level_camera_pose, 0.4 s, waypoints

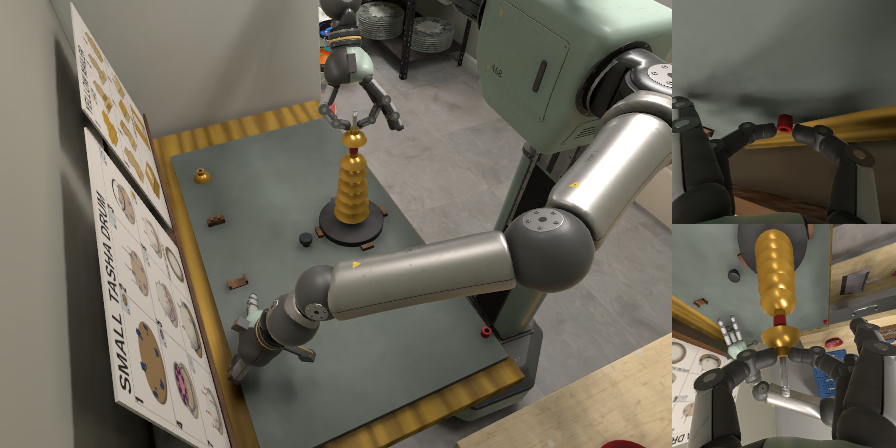R 37 523 725, 12 83 -54, 99 -4 16, 10, tips 0 -16 129, 23 79 144, 0 12 131, -23 81 144. L -175 774 390, -49 85 22, -29 8 -95, 16, tips 0 18 129, 23 -100 132, 0 -15 131, -23 -100 131. Base. Camera 1680, 0 74 67, 100 0 0
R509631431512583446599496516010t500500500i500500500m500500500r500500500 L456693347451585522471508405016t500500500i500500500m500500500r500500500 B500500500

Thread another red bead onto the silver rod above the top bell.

R509637431512583446599496515000t500501499m500498499r500499500 L456694347451584522471508405000t500498498i500497497m500507497r500499499 B500499500
